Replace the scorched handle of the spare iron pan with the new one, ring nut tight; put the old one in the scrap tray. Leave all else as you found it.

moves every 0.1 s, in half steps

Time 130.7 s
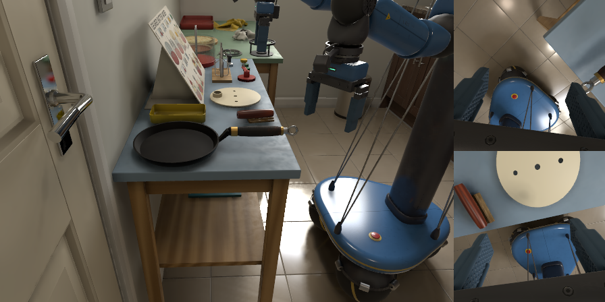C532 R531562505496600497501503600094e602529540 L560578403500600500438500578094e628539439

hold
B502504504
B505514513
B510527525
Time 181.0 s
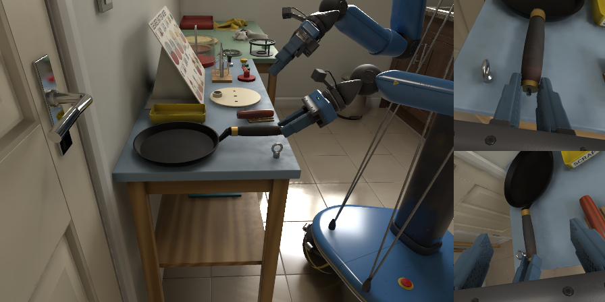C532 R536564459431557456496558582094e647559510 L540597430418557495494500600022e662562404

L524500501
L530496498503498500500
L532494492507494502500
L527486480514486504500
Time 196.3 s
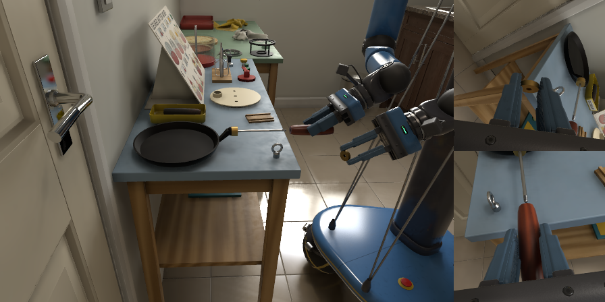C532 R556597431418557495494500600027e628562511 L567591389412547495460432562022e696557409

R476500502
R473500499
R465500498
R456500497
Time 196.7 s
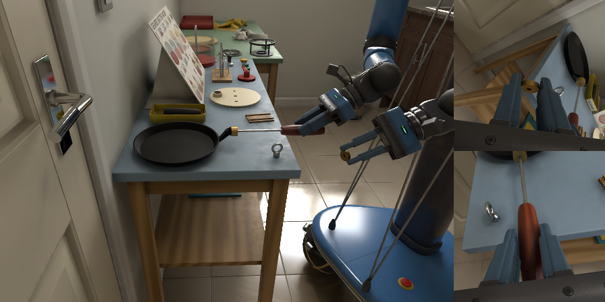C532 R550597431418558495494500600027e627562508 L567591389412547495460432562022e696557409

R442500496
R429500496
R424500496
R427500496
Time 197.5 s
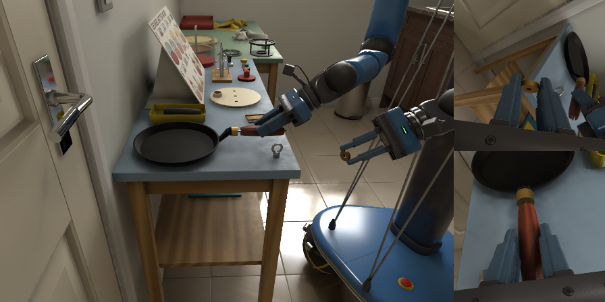C532 R524597429419558495494500600027e620562496 L567591389412547495460432562022e696557409

R489500499
R497500500500500503500
hold
R498502501500500500500
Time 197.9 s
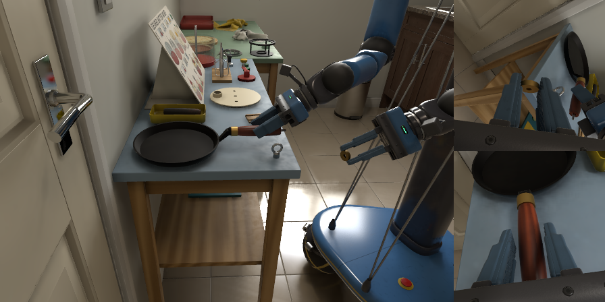C532 R522597429418557495494500600044e620562495 L567591389412547495460432562022e696557409

hold
R500498500
hold
hold
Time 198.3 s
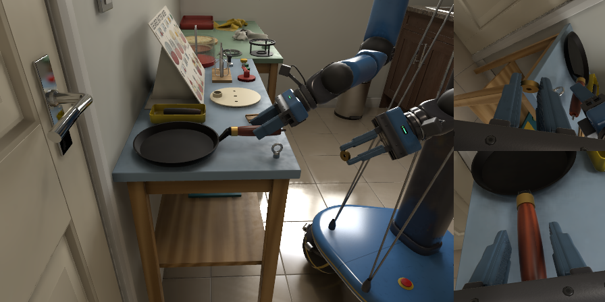C532 R522597429419558495494500600048e620562495 L567591389412547495460432562022e696557409

hold
R506490501
R513478503
R523462512500502500500
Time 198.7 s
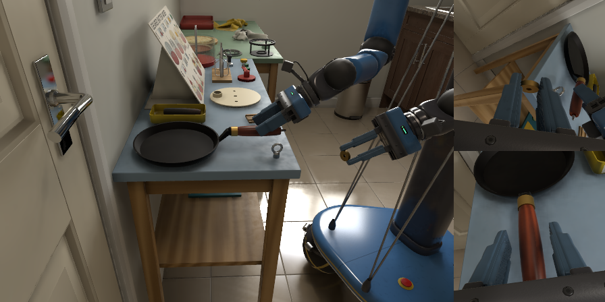C532 R524593430419558495494500600048e620562496 L567591389412547495460432562022e696557409

R529448528497504500500
R525448555496508501500
R518456578494512499540 L500500503
R516464591494514499540 L496500508496500498500
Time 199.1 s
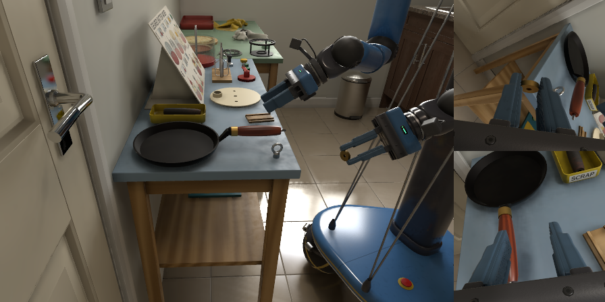C532 R529583443418558498500504600048e626562504 L567591390412547495460433563022e696557409

R514466592493514501540 L491500520490504498500
R514466592493514501540 L484502537482508497500
R515466589494514502538 L477504553475510495500
R512470583496512501500 L473504564471512493500
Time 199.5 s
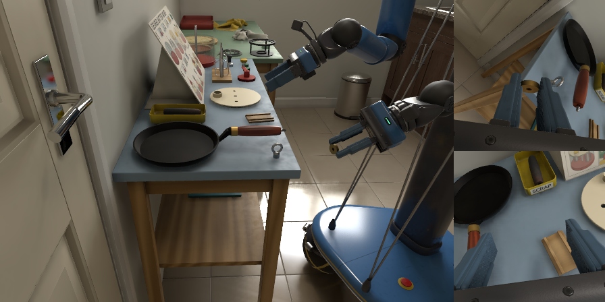C532 R533575463418557503510509599092e637561513 L562592399413549492462445574022e694558403

R511474572496512501500 L470502570468514493500
R507482552497510500500 L468502571467514491500
R504488530 L468502568467514491500
R502494514500502500500 L469506565468516493500
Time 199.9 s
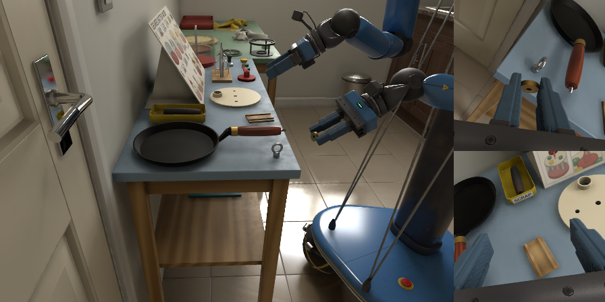C532 R534572473419558506515511598094e643559516 L556592412415551489467465588022e683560397

L472508563470518492500
L474512556471522490500
R500500500 L474514547474524491500
L476516540478524492500
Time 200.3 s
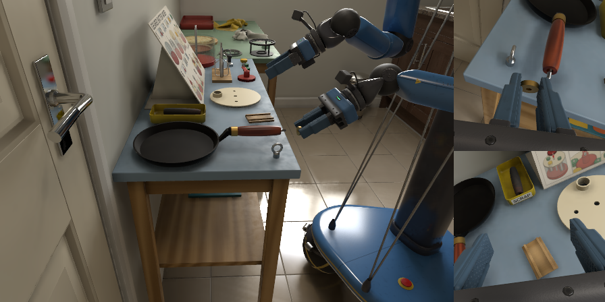C532 R534572473419558506515511598094e643559516 L549595426417555491483490598022e672562399

L481516537481522493500
L486510524485516494500
L493506514492510496500
L498502507497506500500
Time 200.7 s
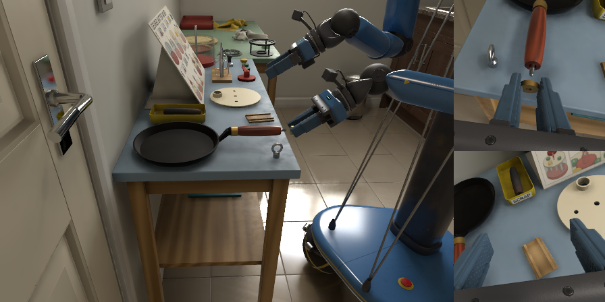C532 R534572473419558506515511598094e643559516 L546597431418557495493500600022e668562401

L498500501
hold
hold
L492500499
